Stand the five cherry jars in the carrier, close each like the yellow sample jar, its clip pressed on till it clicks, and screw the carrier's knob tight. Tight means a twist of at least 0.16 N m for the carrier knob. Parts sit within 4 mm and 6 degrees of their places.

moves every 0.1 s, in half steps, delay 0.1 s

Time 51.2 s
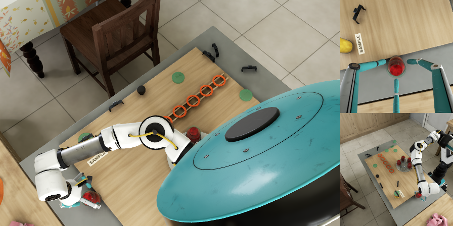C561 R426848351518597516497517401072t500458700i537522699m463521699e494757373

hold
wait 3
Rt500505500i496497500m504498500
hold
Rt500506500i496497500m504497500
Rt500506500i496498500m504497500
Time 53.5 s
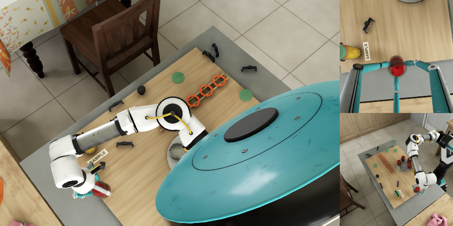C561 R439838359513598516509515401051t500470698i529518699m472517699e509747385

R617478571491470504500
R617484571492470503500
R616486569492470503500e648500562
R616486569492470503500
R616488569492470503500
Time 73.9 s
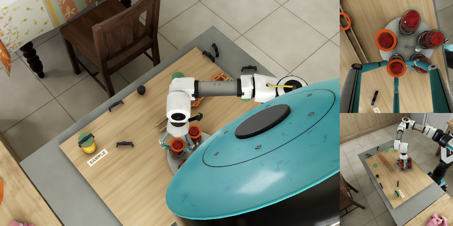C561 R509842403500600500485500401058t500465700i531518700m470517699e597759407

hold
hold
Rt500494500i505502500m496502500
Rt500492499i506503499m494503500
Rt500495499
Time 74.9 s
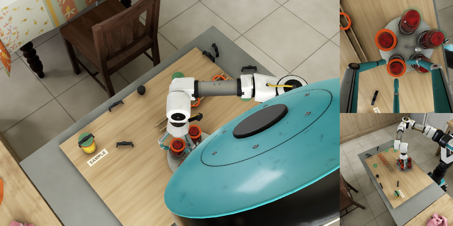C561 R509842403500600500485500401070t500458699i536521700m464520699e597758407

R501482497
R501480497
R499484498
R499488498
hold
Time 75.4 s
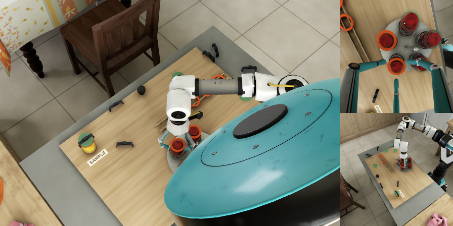C561 R509839403500600500485500401070t500458699i536521700m464520699e597757406

R499496496
hold
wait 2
R501482497t500499500i501501500m499501500
R501462497
R501430497
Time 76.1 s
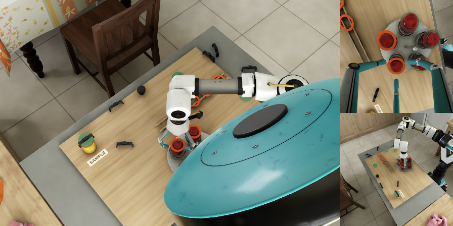C561 R509837403500600500485500401071t500458699i536521700m464521699e597757406

R501406497
R499408498
R499426496500500500500e507476493
R499456496
hold
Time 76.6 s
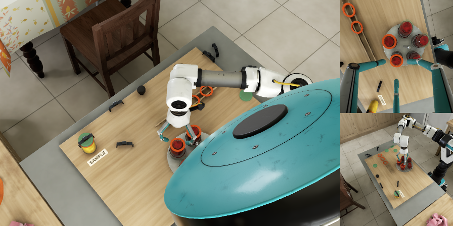C561 R509822403500600500485500401072t500457699i537521699m463521699e598752405

R499490498
hold
hold
hold
B500498500
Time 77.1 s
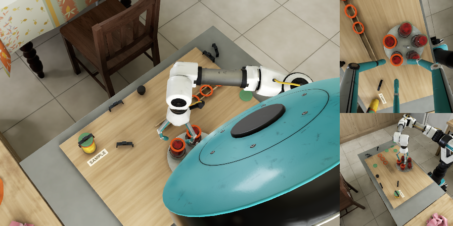C561 R509820403500600500485500401072t500457699i537521699m463521699e598751405

B500490500
B500479500
B501468500
B501459500
B501451500
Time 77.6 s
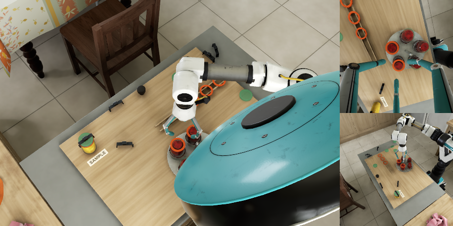C561 R516820409500600500485500401072t500457699i537521699m463521699e605751410

B501445501
R504498499 B501441501
B501440500
B501440500
B501441500
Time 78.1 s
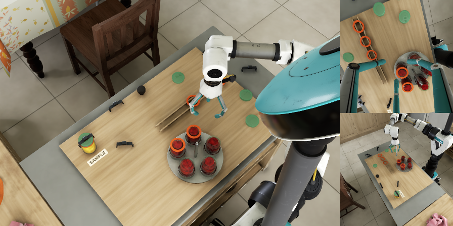C561 R540820432500600500485500401072t500457699i537521699m463521699e627751431

B501445500
B501451500
B501458500
B501467500
B500477500
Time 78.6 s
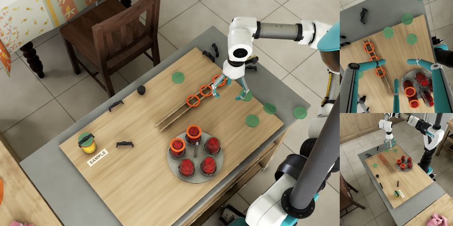C561 R560820450500600500485500401072t500457699i537521699m463521699e647751451

B500488500
hold
hold
hold
hold
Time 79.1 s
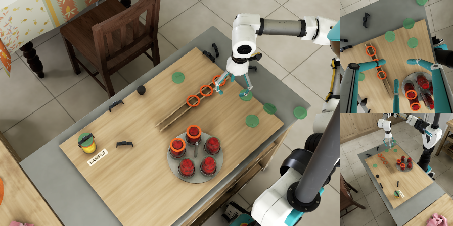C561 R562820452500600500486500401072t500457699i537521699m463521699e650750455

hold
R493498504500498500500 B500500500
R476500507500496500500
R448518513500490500500
R426542518500486500500
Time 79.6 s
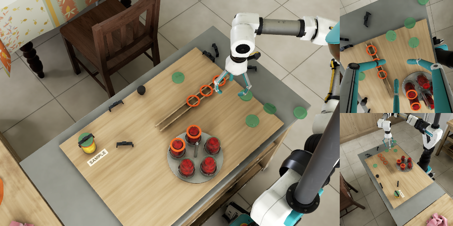C561 R561820454500600500487500401072t500457699i537521699m463521699e650751456

R410568524500482500500
R404584526501480502500
R402592527501478502500
R404596528501478502500e408532513
R409596525501478502500
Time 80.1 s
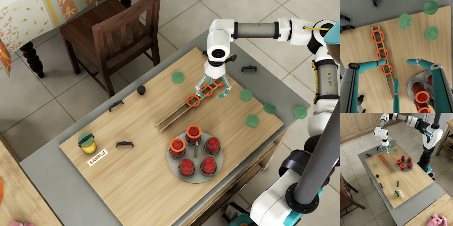C561 R542835459501600499500499400072t500457699i537521699m463521699e632753460

R419590523501480502500
R439572517502486503500
R461552510502490503500
R479528504
hold
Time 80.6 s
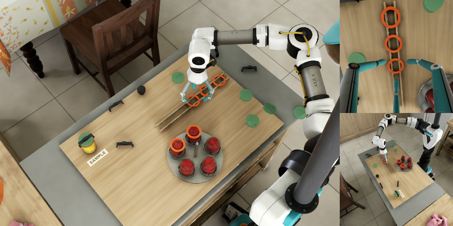C561 R528852464500600499512499401072t500457699i537521699m463521699e616760461

hold
hold
hold
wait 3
R499512496
R498528494
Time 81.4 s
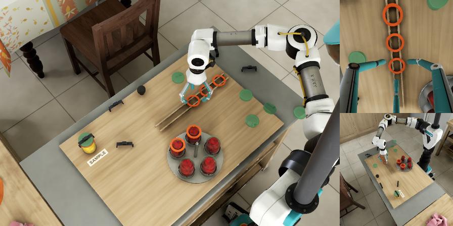C561 R528853464499600500512500401072t500457699i537521699m463521699e615761461

R500540493
R498540494
R499528496
hold
hold
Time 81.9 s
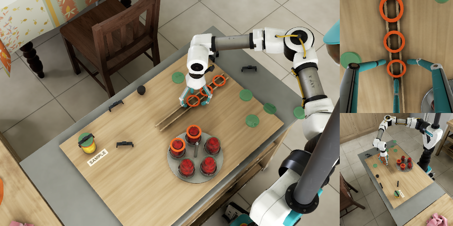C561 R527860463500600500512500401072t500457699i537521699m463521699e614764461

hold
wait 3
Rt500505500i496497500m504498500
hold
Rt500505500i496497500m504498500
Rt500501500i499499500m501499500
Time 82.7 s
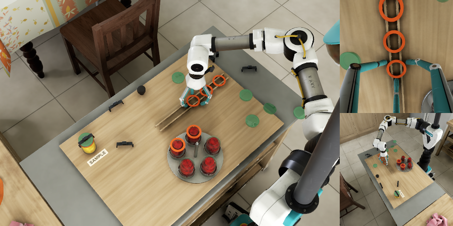C561 R527860463500600500512500401064t500462699i533519700m467520699e614765461

Rt500501500i498499500m502499500
Rt500502500i498499500
hold
Rt500502500i498499500m501499500
R501490497i499500500m501499500
R502478496
R516460487500498500500
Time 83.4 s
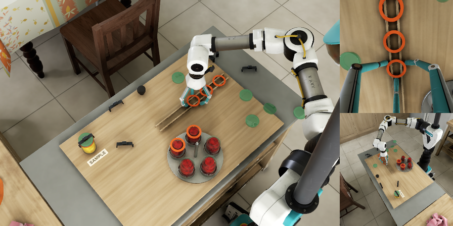C561 R527860463500600500512500401058t500465700i531518700m469518699e614765461

R537440473m501499500
R553428450500496500500e557464498
R559420427500494500500e557458495
R557424402501492497500
R551430389501492497500m501500500
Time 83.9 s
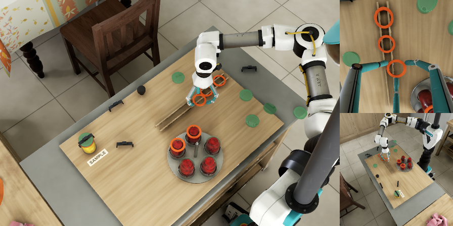C561 R534849457499600500514500401058t500465700i530518700m469518699e622759461

R544438379499492498500
R537444372499494498500
R532452368499494498500m501499500e497470492
R525458365499494498500e483468492
R520464361499492498500e464466490
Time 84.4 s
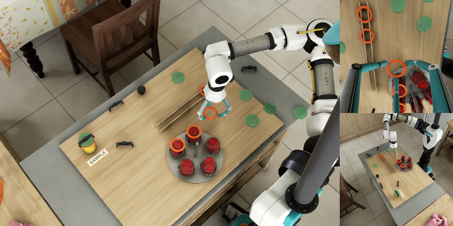C561 R543837433499600501519501402058t500465700i530518700m469518699e627751460

R514472359499492498500e451468492
R506480359497492499500e433470487
R501492357497494499500
R488506364497494499500m501499500
R477522376499494498500
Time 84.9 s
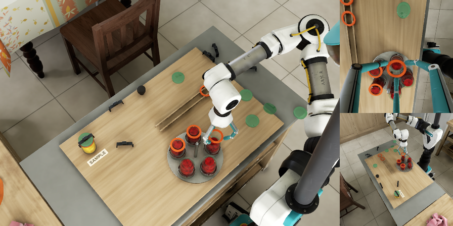C561 R546831404500600501524501403057t500465700i530518700m469518699e615744457

R470532402499494498500
R472532432
R479524461498498501500
Rm501500500
hold
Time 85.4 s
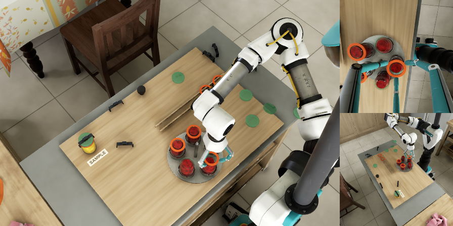C561 R541837385501600500528500404057t500465700i530518700m470517699e594743452

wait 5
Rm501499500
hold
R499500498
hold
hold
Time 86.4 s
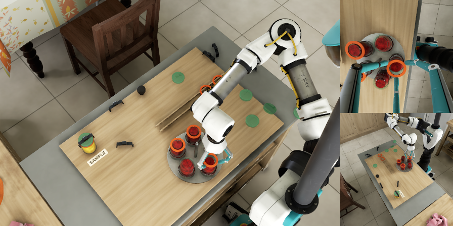C561 R540838385500600500528500404057t500465700i530518700m470517700e593743452

hold
R501508497
R498516497
R498524497
R498524497
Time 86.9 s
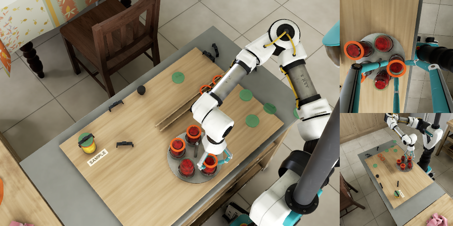C561 R540840385500600500528500404057t500465700i530518700m470517700e593744452

R501518497
Re504500502
hold
hold
hold
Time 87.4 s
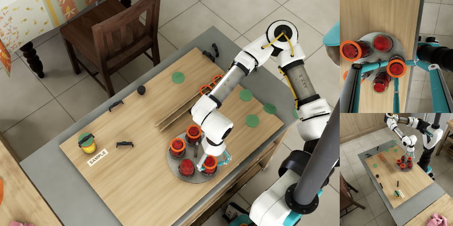C561 R540842385500600500528500404057t500465700i531518700m469517700e592745452

hold
Rt500494500i505503500m496503500
R498496497t500490500i508504500m493504500
R499492498t500493500i506503500
R499488498t500498500i502501500m497502500
R501478497t500501500
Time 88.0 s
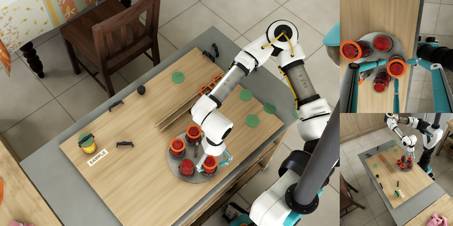C561 R540842385500600500528500404073t500457700i537521700m464521700e592745452

R501466497
R500438500500498500500
R502418511500496500500
R508430548500488500500
R516460588502478499500
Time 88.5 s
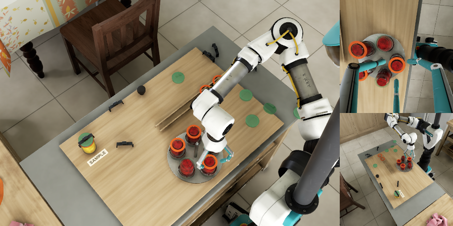C561 R540833386500600500529500404073t500457700i537521700m463522700e595741452

R521492621500470500500
R522510634500468500500
R525520638500466500500e613548525
R525524638502466499500
R522526637502466499500
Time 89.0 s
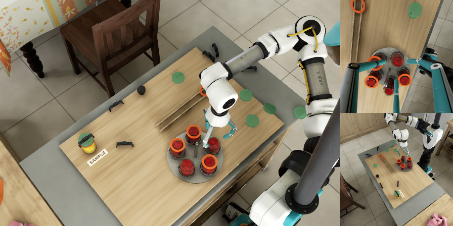C561 R544830409500600499546499411073t500457700i537521700m463522700e617747458

R522528637503466501500
R524528636503466501500
R522532634503466501500
R522532634503466501500e559530499
R522534634502466499500
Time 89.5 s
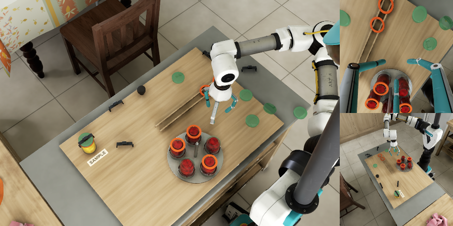C561 R548836437500600499566499425073t500457700i537521700m463522700e634756460

R524534636503466501500
R522536634503466501500
R522538634503466501500
R523538631503466501500
R521538625503468501500
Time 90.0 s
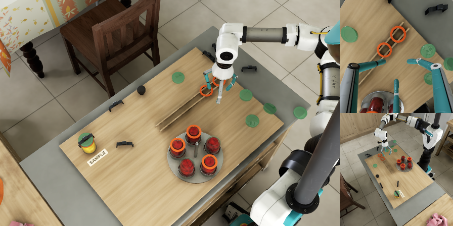C561 R553844466500600499583500444073t500457700i537521700m463522700e641762460

R521536614503470501500e495518503
R516530588503476501500
R511522560503482501500
R505512533
hold
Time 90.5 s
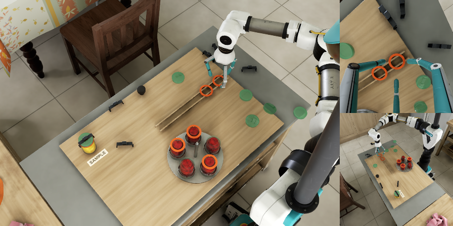C561 R557852488500600499592500461073t500457700i537521700m463522700e641765460

hold
hold
hold
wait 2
R499512496
R498526494
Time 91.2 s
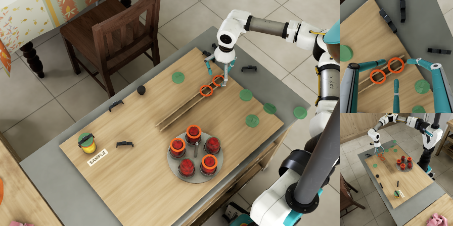C561 R557853490500600500593500462073t500457700i537521700m463522700e641766460

R498538494
R498540497
R501528497
R501514497
R499502498500500500500
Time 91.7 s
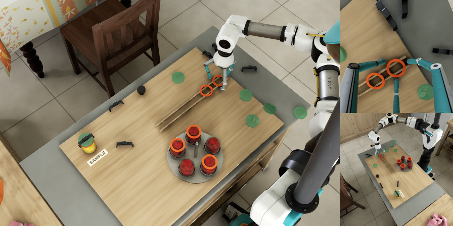C561 R557860490500600500593500462073t500457700i537521700m463522700e640768461

hold
hold
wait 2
Rt500505500i495498500m504497500
hold
Rt500505500i495497500m504497500
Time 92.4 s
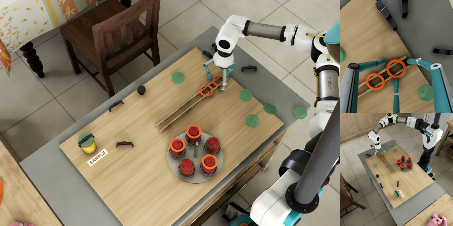C561 R557860490500600500593500462070t500459700i536521700m464521700e640769461

Rt500502500
Rt500502500m502499500
Ri498499500m502499500
R499492496t500502500m502499500
R500480493t500501500i499500500
R499464477500498500500
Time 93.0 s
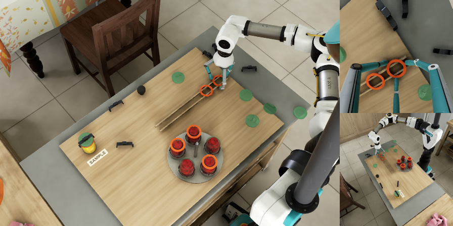C561 R557860490500600500593500462058t500465700i530518700m469518700e640769461

R494450448500494500500
R489440418500490500500
R485438395500488500500
R482438380500486500500e507470496
R483442374499486498500m502500500
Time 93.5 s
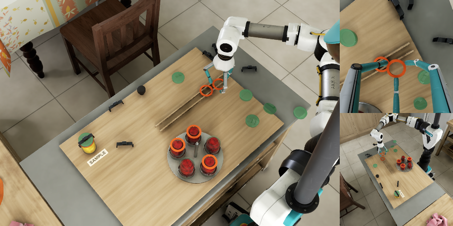C561 R555850477499600500595501468058t500465700i530518700m469518700e642765460

R483446370499486498500m502500499
R483448370499486498500
R483452367499486498500i500499500
R483454367499486498500
R483458367499486498500m501499500
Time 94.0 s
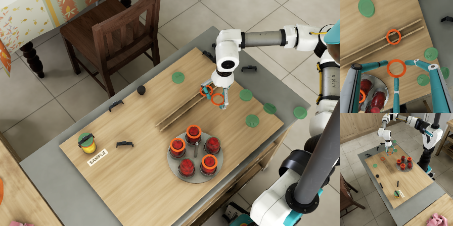C561 R551839450500600501597500477058t500465700i531518700m470518699e640759460

R483464367498488501500e454472500
R482470365498486501500
R483476362498486501500
R482490365499486498500
R483506374499488498500
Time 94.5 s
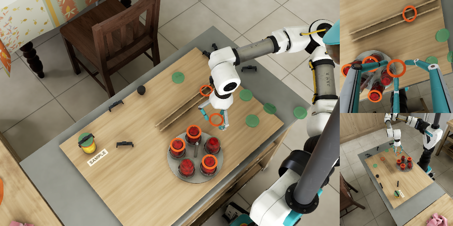C561 R547833423500600501599500487057t500465700i531517700m470518699e629753460

R487520398499490498500m500499501
R491526429498492501500
R497522459e480502499
R498514479m500500499e496502501
hold
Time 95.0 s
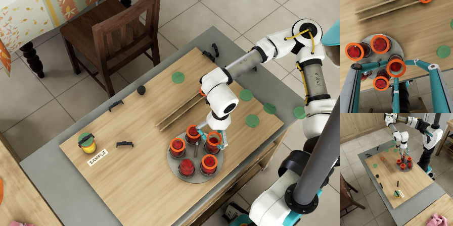C561 R545837406500600500600500493058t500465700i531517700m469517700e614752459

hold
hold
R501498497
hold
hold
R501508497
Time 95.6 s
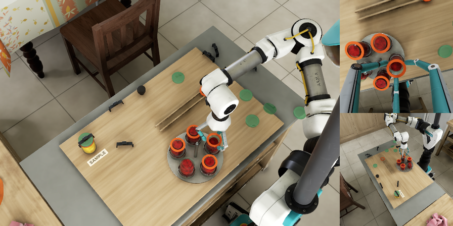C561 R545838406500600500600500493058t500465700i531517700m469517699e614751459

R499516496
R499524496
R499524496
R501516497
hold
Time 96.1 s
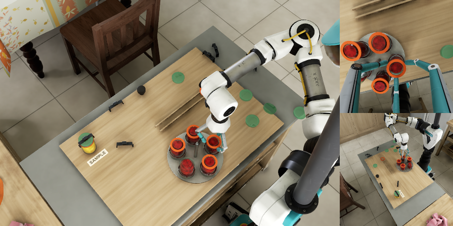C561 R545842406500600500600500493058t500465700i531517700m469517699e613753460

hold
hold
hold
Rt500498500i502502500m498502501
Rt500494500i505503500m495503501
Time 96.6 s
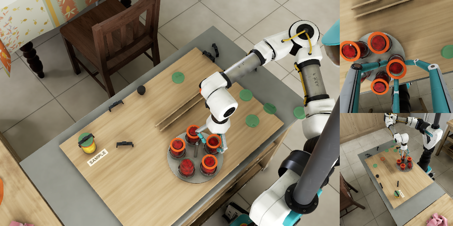C561 R545842406500600500600500493058t500464700i531517700m469517699e613754460

Rt500494500m495503500
hold
Rt500499500
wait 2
R498496497
R498492497
R498488497
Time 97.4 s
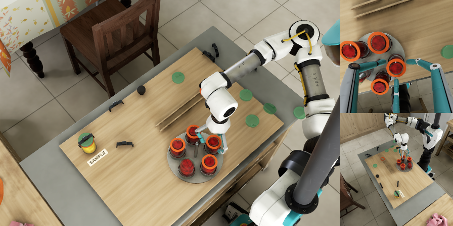C561 R545842406500600500600500493070t500458700i535520700m464521699e613754460

R501484497
R501482497
R501480497
hold
hold
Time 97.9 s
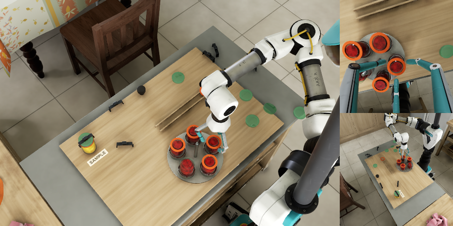C561 R545840405500600500600500493070t500458700i535520700m464521699e614753459

hold
hold
hold
R501486504t500499500i501501500
R499476517500502500500
R497472550500504500500m499500500
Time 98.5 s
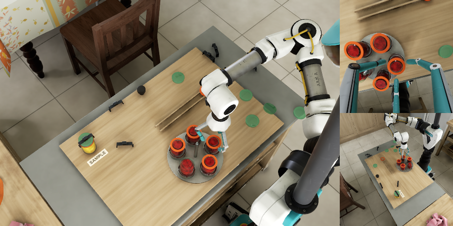C561 R545838406500600500600500493070t500458700i536521700m464521699e614752459

R495476583500508500500
R495486614500510500500
R495498633502510499500e565516504
R495510640502512499500
R495520643502512499500
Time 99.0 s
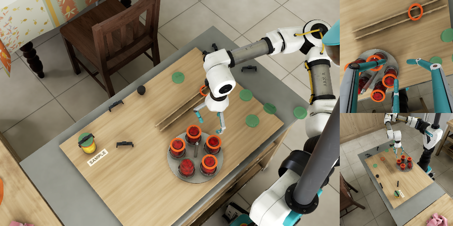C561 R544835426500600499599500487071t500458700i536521700m463521699e624754460

R496528642502512499500
R495532643503512501500
R495538640503512501500
R495544636503512501500e505526504
R495552626503510501500e493526504
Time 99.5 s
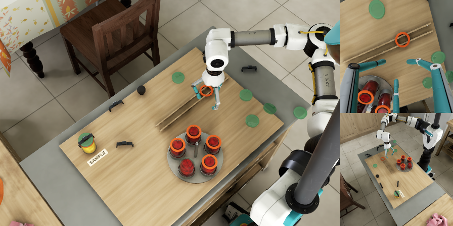C561 R543841456500600499598499479071t500458700i536521700m463521699e631759461

R496554613503510501500
R496548584
R498538554501506502500
R499522527
hold
